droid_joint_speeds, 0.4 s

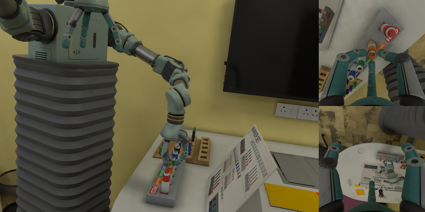R joints 113 52 -80 119 -114 135 112, 377 -244 516, 0 0 -100, 0 100 0, 142, tips 0 -82 147, 71 41 147, -71 41 147. L joints 67 12 -90 74 -139 96 -60, 522 35 123, -2 1 -100, -7 -100 -1, 30, tips 0 23 147, 20 -11 146, -20 -11 147. Torso joints 487. Base. Camera 957 -818 534, -50 84 -21, 85 52 9

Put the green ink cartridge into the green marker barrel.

[0.00, 0.00, 0.00, 0.00, 0.00, 0.00, 0.00, 0.00, 0.000, 0.000, 0.000, 0.000, 0.000, 0.000, 0.000, 0.000, 0.000, 0.20, 0.20, 0.00, 0.37, 0.08, 0.19, 0.06, 0.79, 0.000, 0.000, 0.000, 0.000, 0.000, 0.000, 0.000, 0.000, 0.000, 0.000, 0.000, 0.000, 0.000]
